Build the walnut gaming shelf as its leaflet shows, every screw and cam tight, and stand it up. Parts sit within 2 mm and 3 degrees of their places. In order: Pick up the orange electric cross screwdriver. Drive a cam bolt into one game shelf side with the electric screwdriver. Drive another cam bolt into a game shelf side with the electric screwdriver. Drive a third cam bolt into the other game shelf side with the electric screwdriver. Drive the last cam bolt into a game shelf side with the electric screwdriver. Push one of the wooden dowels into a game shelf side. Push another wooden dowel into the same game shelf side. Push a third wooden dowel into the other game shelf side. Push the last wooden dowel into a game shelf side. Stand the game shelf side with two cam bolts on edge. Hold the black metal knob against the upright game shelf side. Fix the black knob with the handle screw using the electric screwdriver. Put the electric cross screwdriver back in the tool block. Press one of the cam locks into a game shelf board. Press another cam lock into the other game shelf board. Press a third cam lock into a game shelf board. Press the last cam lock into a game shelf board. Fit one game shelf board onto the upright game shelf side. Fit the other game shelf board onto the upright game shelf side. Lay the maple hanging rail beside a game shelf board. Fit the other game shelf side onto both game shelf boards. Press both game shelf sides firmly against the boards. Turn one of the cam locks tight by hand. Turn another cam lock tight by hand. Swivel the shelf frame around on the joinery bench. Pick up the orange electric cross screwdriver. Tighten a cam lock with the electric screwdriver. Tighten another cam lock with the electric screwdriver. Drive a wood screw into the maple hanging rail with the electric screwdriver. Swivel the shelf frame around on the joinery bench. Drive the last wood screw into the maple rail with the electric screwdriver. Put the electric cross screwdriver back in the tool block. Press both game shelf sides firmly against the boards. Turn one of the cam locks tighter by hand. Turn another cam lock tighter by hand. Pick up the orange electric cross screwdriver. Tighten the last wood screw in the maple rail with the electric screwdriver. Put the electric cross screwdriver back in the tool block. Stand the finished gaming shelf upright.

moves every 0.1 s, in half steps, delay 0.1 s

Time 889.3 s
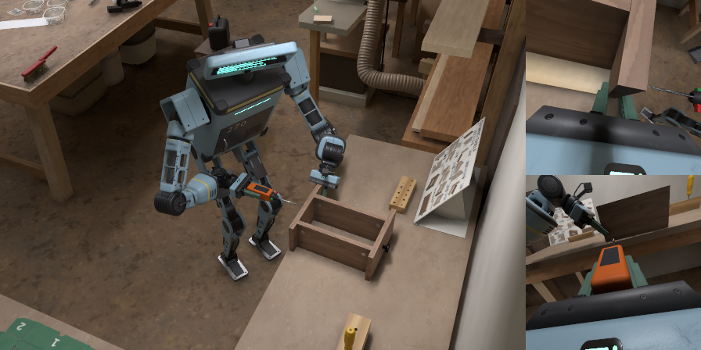C542 R482876639588500453453500412042e394849605 L536871615470578446412500548018e552861714

L504498509
hold
hold
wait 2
R508500500
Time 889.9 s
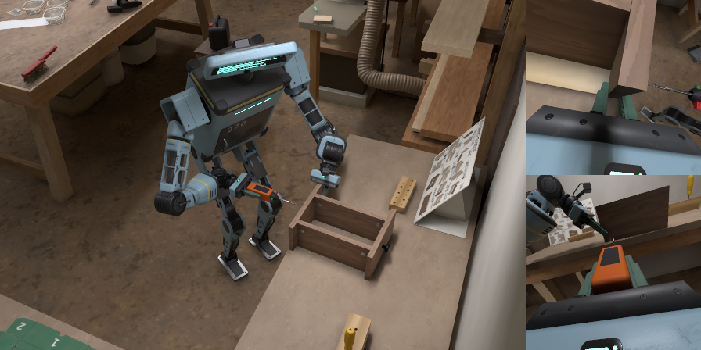C542 R482876639588500453453500412042e394849605 L536871615470579446413499548018e552861714

R518500500
R529502501500502498500
R535504500
R533504498
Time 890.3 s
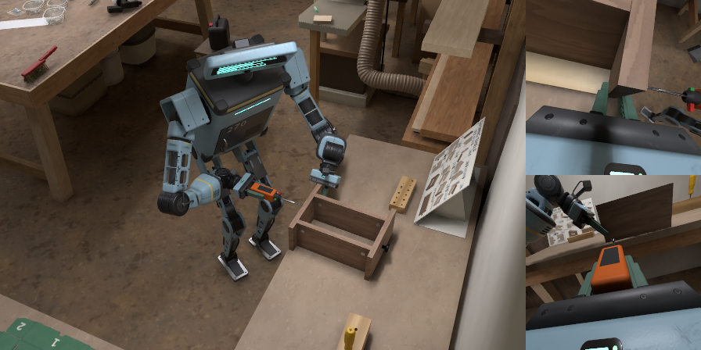C542 R488877639588499452452500412042e398851606 L536871615470579446413499548018e552861714

R526502496
R513500499
R504498501
R502498500
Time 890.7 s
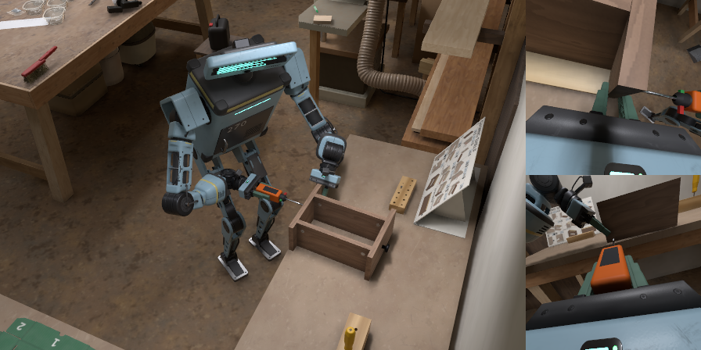C542 R492877639588499453453500412042e401852606 L536871615470579446413499548018e552861714

R502498499
R505498497
R507498498
R507498498
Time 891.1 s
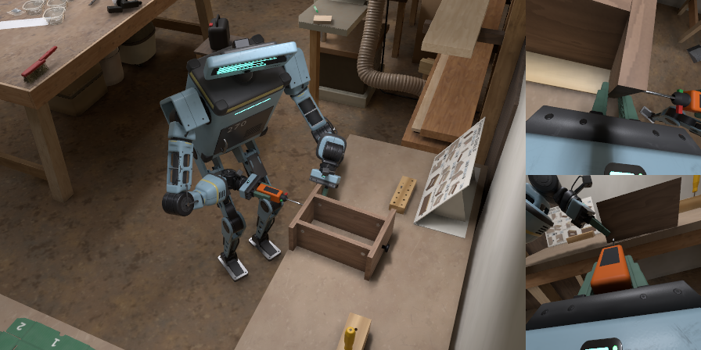C542 R493877638588499453453500412042e401852606 L536871615470579446413499548018e552861714

R504500499
hold
R502498500
hold
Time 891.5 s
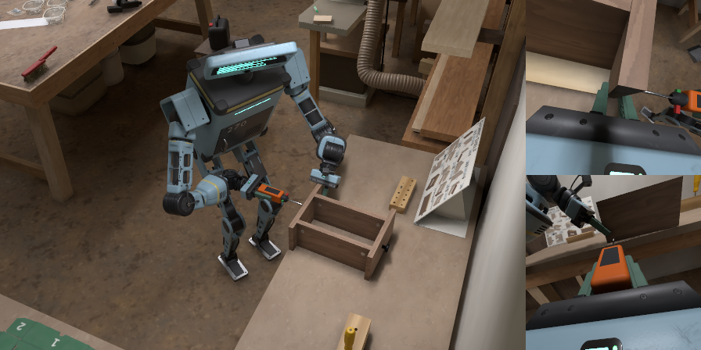C542 R493877638588499453453500412042e402852606 L536871615470579446413499548018e552861714

hold
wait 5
R502498500
R507498498e511498497
R512498495
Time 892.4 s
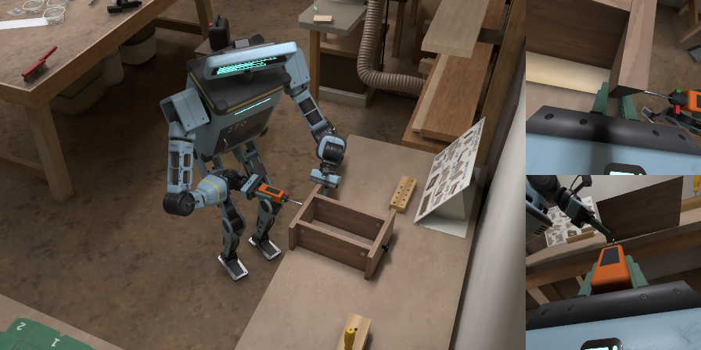C542 R494877637588499452452500412042e403852605 L536871615470579446412499548018e552861714

R514498493
R514498495 L501500504
R512498495 L499500506
R510498494 L496498507
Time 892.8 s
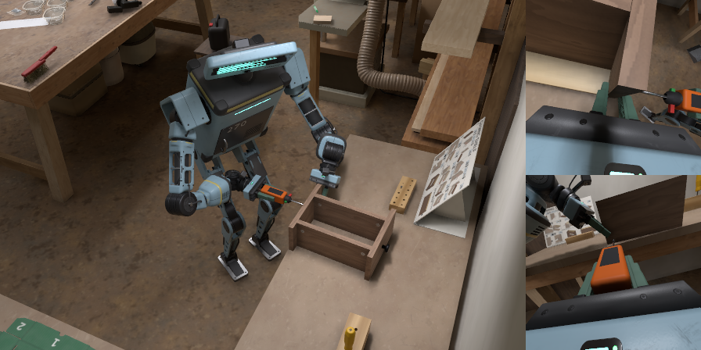C542 R497877636588499453453500412042e404851605 L536871615470578446412500548018e552861714

R510498494 L494498509
L492498508
R512496493 L489498510
hold
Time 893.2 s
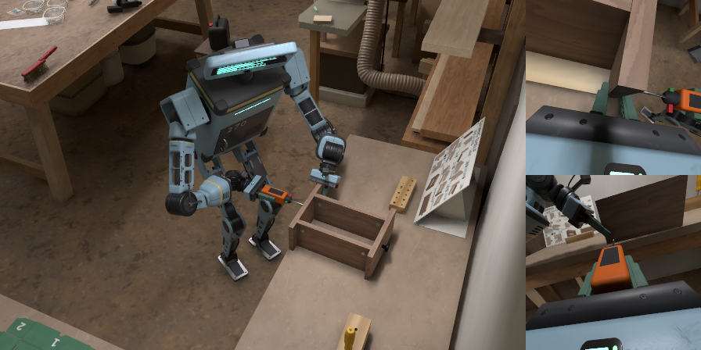C542 R497877636588500453453500412042e404852605 L536871616470579446412499548018e552862714

L487498509
hold
hold
hold
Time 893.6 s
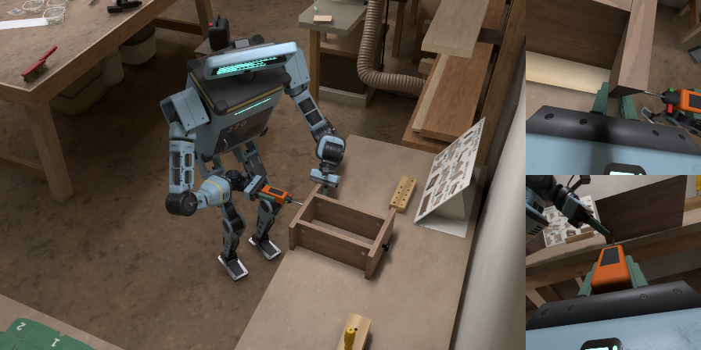C542 R497877636588500452452500412042e405852605 L536871616470579446412499547018e552862715

hold
hold
hold
hold
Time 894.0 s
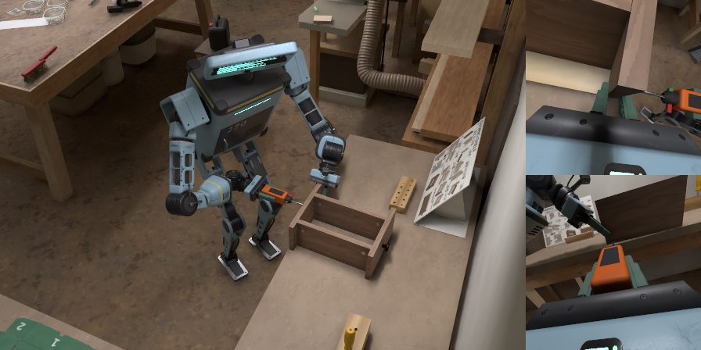C542 R497877636588500452452500412042e405852605 L536871616470579446412499547018e552862715

hold
hold
hold
hold
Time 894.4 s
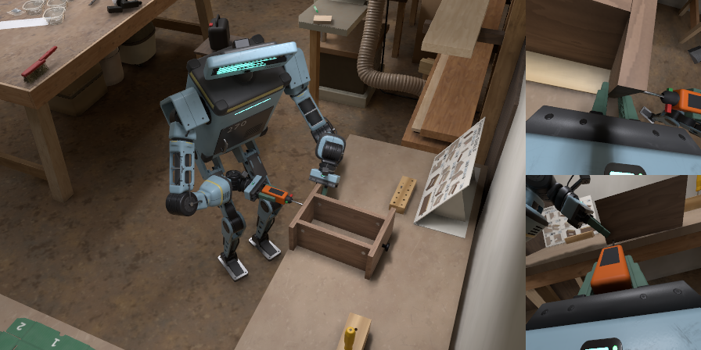C542 R497877636588500452452500412042e405852605 L536871616470579446412499547018e552862715

hold
hold
hold
R512496493
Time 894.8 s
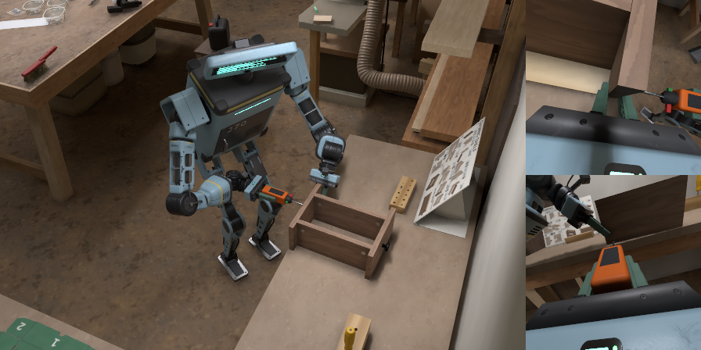C542 R498877636588500452452500412042e405852605 L536871616471579446412499547018e552862715

R515496491
R515496489
R517496490
hold
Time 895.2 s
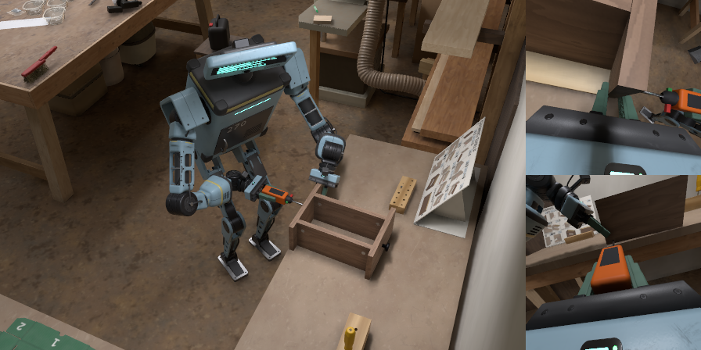C542 R498877636588499452452500412042e405852605 L536871616471579446412499547018e552862715

R517496490
R517496490
R517494488
hold
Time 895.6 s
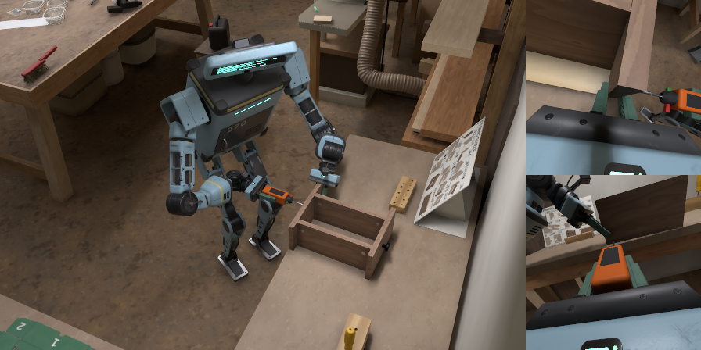C542 R498877636588499452452499412042e405852605 L536871616470579446412499547018e552862715

hold
R517496490
R517496490
R517496490
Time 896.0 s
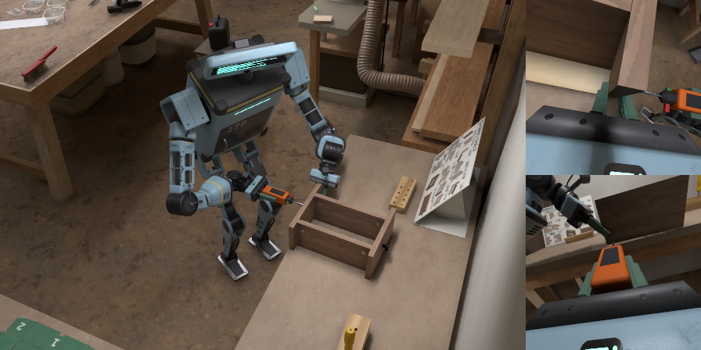C542 R498877635588499453453499412042e405851605 L536871616470579446412499547018e552862715

R517496488
hold
R517494490
R517494490
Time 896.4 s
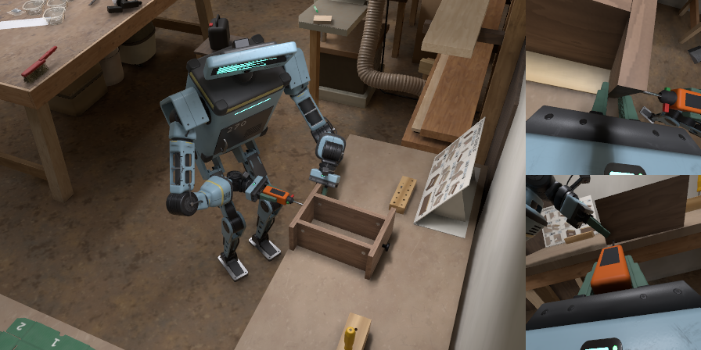C542 R499877635588499453453499412042e405851605 L536871616470579446412499547018e552862715

hold
hold
hold
hold
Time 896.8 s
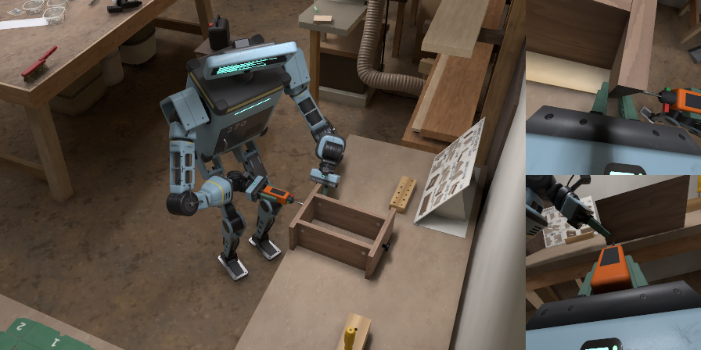C542 R499877635588499453453499412042e406851605 L536871616470579446412499547018e552862715

hold
hold
R515498489
R517498490
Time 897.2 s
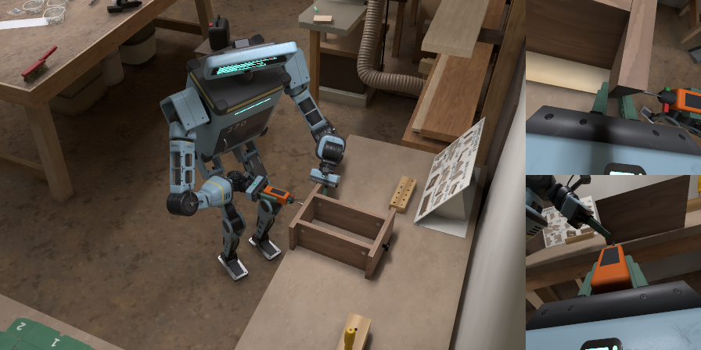C542 R499877635588499453453499412042e406851605 L536871616470579446412499547018e552862715

R517496488
hold
hold
L488500507
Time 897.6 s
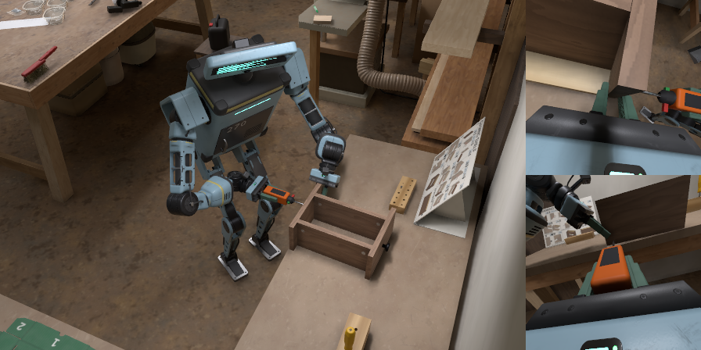C542 R499877635588499453453499412042e406851605 L536871616470579446412499547018e552862715

R517498488
hold
hold
R517496488
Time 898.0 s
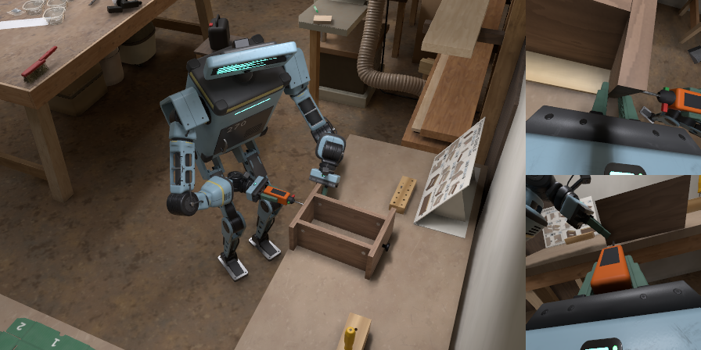C542 R500877635588498453453499412042e406851605 L536871616470579446412499547018e552862715

hold
hold
R517496488
hold
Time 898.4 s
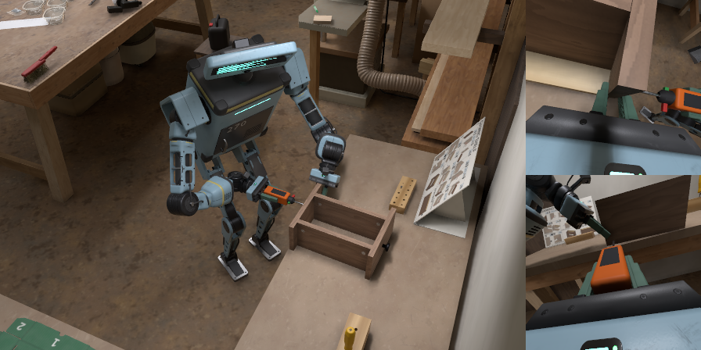C542 R500877635588499453453499412042e406851605 L536871616470579446412499547018e552862715

R517496488
hold
R517498488
R517498488
